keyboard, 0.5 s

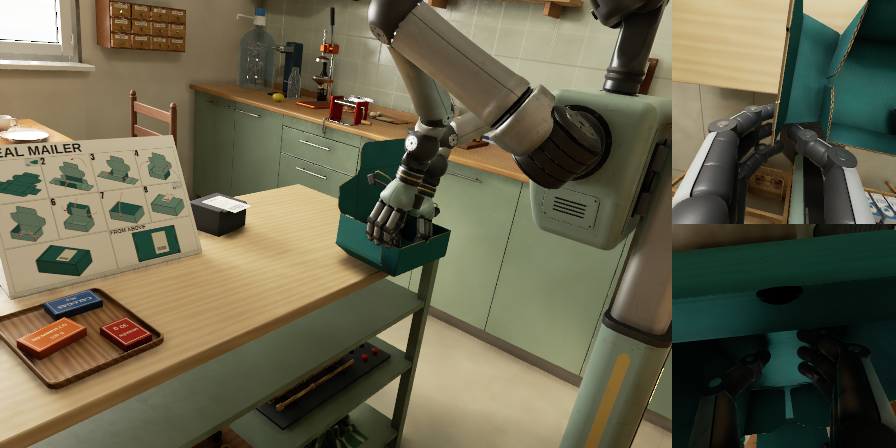R 258 532 1308, -21 94 -28, 72 -4 -69, 30, tips 0 -25 145, 23 23 146, 0 23 147, -23 23 147. L 168 446 1124, -22 97 -3, 62 17 76, 12, tips 0 12 144, 23 -15 147, 0 -17 146, -23 -5 144. Base. Camera 1380, 4 35 93, 99 -12 0

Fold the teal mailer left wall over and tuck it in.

L> a34 r53 s10 i10 e3 l4 z21 thumb 0 11 1 index 0 -8 0 middle 0 -9 0 ring 0 -14 2
